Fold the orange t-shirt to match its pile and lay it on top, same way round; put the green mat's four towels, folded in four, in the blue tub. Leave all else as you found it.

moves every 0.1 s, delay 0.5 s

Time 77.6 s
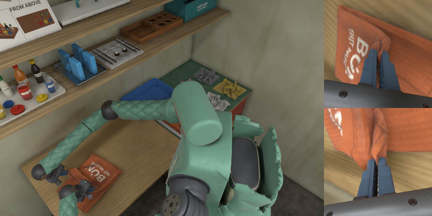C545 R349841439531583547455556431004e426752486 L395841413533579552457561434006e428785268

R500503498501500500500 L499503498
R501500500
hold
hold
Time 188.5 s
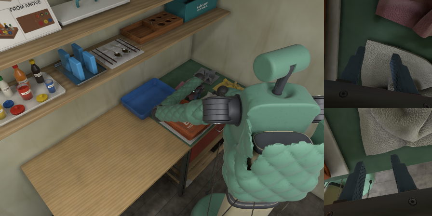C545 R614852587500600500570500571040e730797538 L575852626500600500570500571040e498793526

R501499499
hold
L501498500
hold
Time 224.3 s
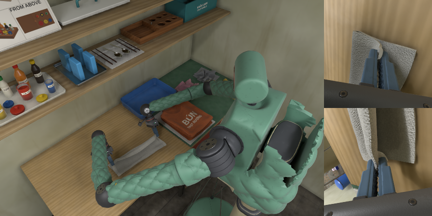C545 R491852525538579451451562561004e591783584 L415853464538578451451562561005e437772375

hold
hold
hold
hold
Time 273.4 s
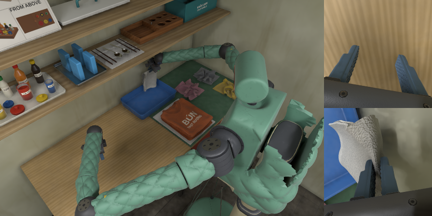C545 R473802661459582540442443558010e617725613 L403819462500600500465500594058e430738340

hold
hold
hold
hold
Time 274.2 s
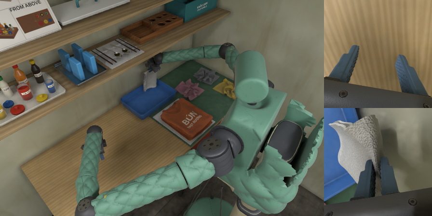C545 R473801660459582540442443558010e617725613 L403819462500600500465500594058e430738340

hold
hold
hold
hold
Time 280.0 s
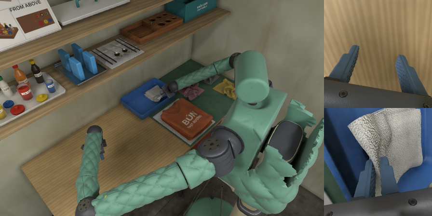C545 R501846632458581541443441557009e637743609 L404819462500600500465500594058e430738340

R500495500501500500517
R502493499e493497501
R503489497
R506484494
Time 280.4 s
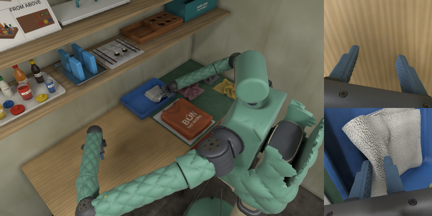C545 R500846633459581541443442558019e637743609 L403819462500600500465500594058e430738340

R509480490500500500507
R511476489
R512475489
R510480491
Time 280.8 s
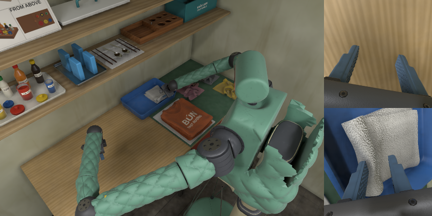C545 R500843633459581542443441557032e637741610 L403819462500600500465500594058e430738340

R507487494
R503494497
hold
hold
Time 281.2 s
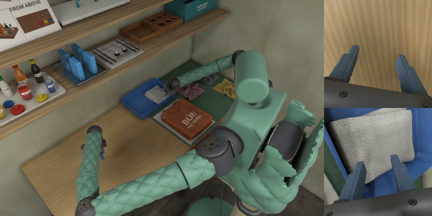C545 R504834629459581542443441557039e643737610 L404819462500600500465500594058e430738340

hold
B500500499
B500498491
R501498499 B500494477
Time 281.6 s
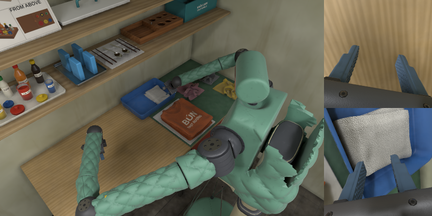C545 R506831628459581542443441557039e645735610 L403819462500600500465500594058e430738340

B500490462
R503500502499500501500 B499486450
B499483438
B499482433
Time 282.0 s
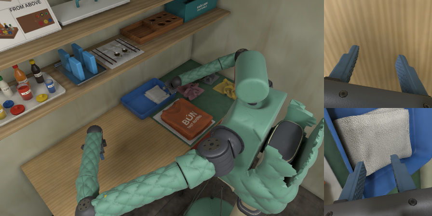C545 R508831628459581542443441558039e648735610 L404819464500600500466500594058e430738342

B499482430
B499483434
L499499497501500500500 B499484439
B499486449
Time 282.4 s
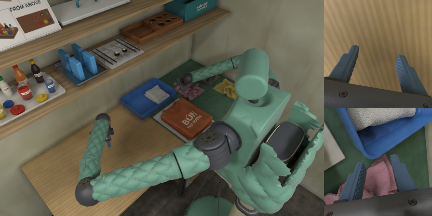C545 R543831645465581547452441566039e678735606 L416819497500600500480500598058e424738373

B499490462
B500495479
hold
hold
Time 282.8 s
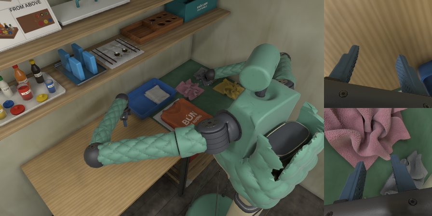C545 R594831658475581553466441574039e718735594 L440819538500600500500500600058e423738414

hold
hold
hold
R501499499 L502498499 B500500500
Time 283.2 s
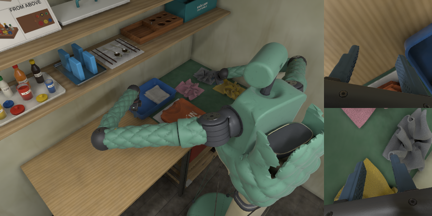C545 R613831660479581555472441576039e732735587 L451819552500600500507500600058e425738429

R499498501
R496498504500499498500e488507505 L500499499
R492497509500498495500e482513507
R488498513499497492500e477518508
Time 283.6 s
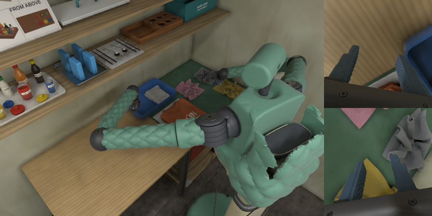C545 R612831660479581555472441576039e732735587 L450819551500600500507500600058e425738430

R486498515498497490500e471523509
R485500515496496489500e468527508
R484502513493495489500e464531507
R485505509490493489500e462534505
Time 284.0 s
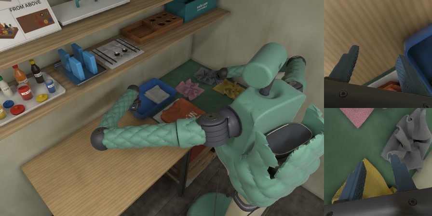C545 R611831662480582554470442576039e731736587 L451819552500600500507500600058e425738430

R485508504488492489500e461537502
R486511499486491491500e461538500
R488512494484491493500e463536498
R490513490483490495500e464535496
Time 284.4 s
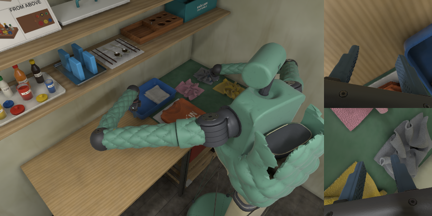C545 R605831669490587549457452576039e723744590 L450819552500600500507500600058e425739429

R492513488484490498500e468532494
R495511488487491499500e473526494
R496509489489493500500e476521495
R497506492493496500500e480515497
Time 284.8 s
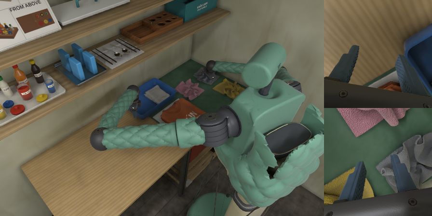C545 R598836670498596527441477577039e707761590 L450819552500600500507500600058e425738429

R499503495496498500500
hold
hold
hold
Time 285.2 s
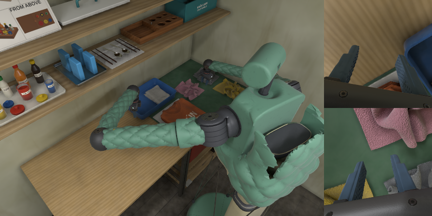C545 R595842666498600506431494572039e699772587 L450819551500600500507500600058e425738429

hold
hold
R502499500
hold
hold
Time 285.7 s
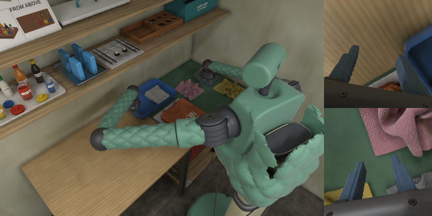C545 R594843664498600502429497571039e697774587 L450819551500600500507500600058e425738429

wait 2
L502498501
L503499504
L504499507500499501500
L505500510500498501500
L507500514501498501500e505511520
L509500517501498501500e507515523
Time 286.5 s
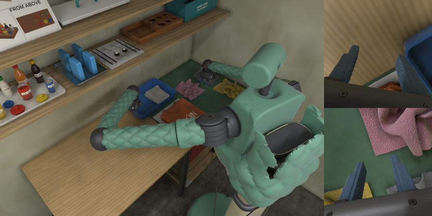C545 R595843665498600502429497571039e697774587 L450819551500600500507500600058e425738429

L511500520501497502500e508515527
L512501522501497502500e509514529
L514501526501497502500e510515531
L517501528502496502500e512517534
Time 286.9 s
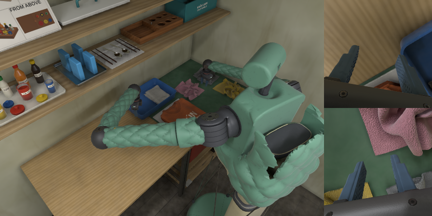C545 R595843665498600502429497571039e697774587 L452820555499600500505500600058e425739433

L519502529502495502500e514519535
L521502531502495502500e517521537
L523502533502495501500e519521539
L526502534502494501500e521521540
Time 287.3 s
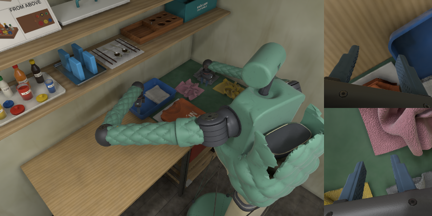C545 R595843665498600502429497571039e697774587 L456821565497600502501498600058e428744440

L528502534502493501500e523521540
R500498499 L531502534502493501500e526522541
L532501535502493501500e529523542
L533502533502492501500e531523540
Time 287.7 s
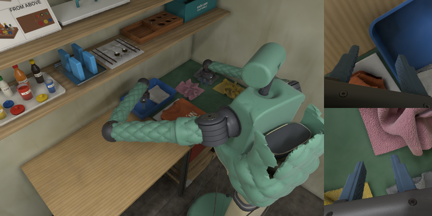C545 R595843665498600502429497571039e697774587 L465822578494600504494496600058e433751452

L536502533502492500500e534523540
L538502532502492500500e536522539
L539502530502492500500e537521538
L540502528502491500500e539521536
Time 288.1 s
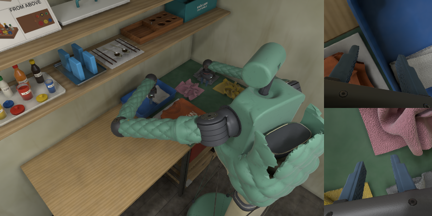C545 R595843665498600502429497571039e697774587 L477824593493600506485493599058e442759467

L540501527502491499500e540519535
L543501526502491499500e542518535
L542502523501491499500e542517532
L541501520501491498500e543515530
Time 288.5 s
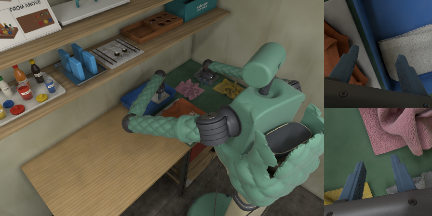C545 R595843665498600502429497571039e697773587 L494825608492599507473491596058e455768482

L542500519501491498500e544513529
L541500516500492499500e543512527
L541500515500492499500e543511526
L538500513500492498500e541508523
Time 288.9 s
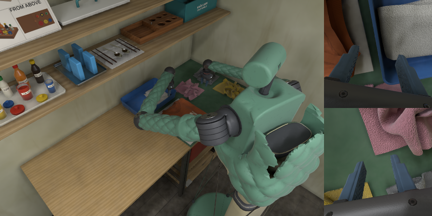C545 R595843665498600502429497571039e697774587 L512826620492599508460489591058e470777495

L536500511499492498500e540506521
L536499509499493498500e539505520
L533499507500494499500e536504517
L532499506500494499500e535503516
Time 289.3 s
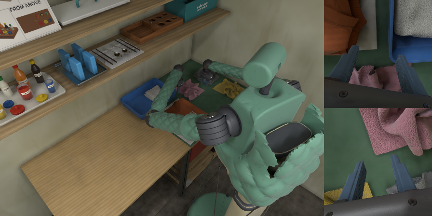C545 R595843665498600502429497571039e697774587 L530827628493600507448490585058e487783504

L528499504499494499500e532502515
L524498503499495499500e529500514
L522498502499496499500e526499512
L518498502499497499500e523497511
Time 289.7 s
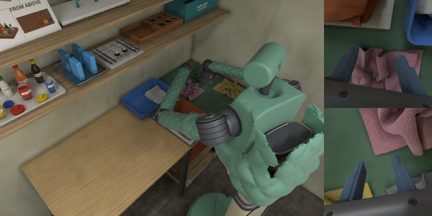C545 R595843665498600502429497571039e697774587 L546828633495600505438493579058e502787511

L515499501500497499500e520497510
L511499500500498499500e516497509
L508499499
L504498499500499500500
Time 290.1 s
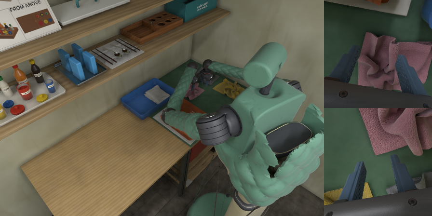C545 R595843665498600502429497571039e697774587 L558828635496600503432495573058e514790515

hold
hold
hold
hold
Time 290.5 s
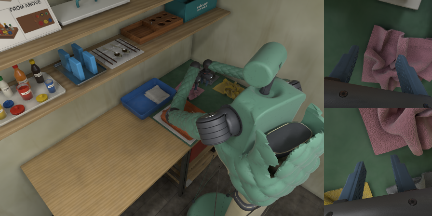C545 R595843665498600502429497571039e697773587 L564828636498600502430497571058e520791517

hold
hold
L499498498
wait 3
R500500499 L500502498
R499502499 L501508498500501500494
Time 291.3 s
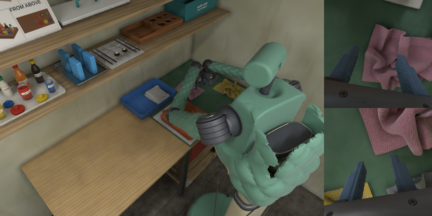C545 R595843665498600502429497571039e697774587 L565828636497600502429496570058e521791517

R499506499501500501500 L501517498500502500500
R499509499 L501523498501502500488
R499511499 L501528497501502500500
R498512498 L501529497501502500494
R499512498501500501500 L501527497501502501500
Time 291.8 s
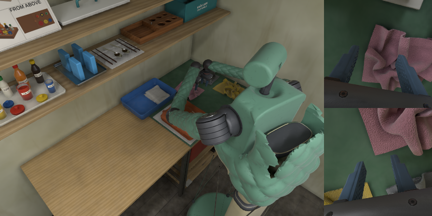C545 R595844665498600502429497571039e697774587 L565830636497600502429497571058e521791516

R500513498 L500526497501502501500
R500512499 L501524498
R500512499 L500523499
R500510499 L500519499
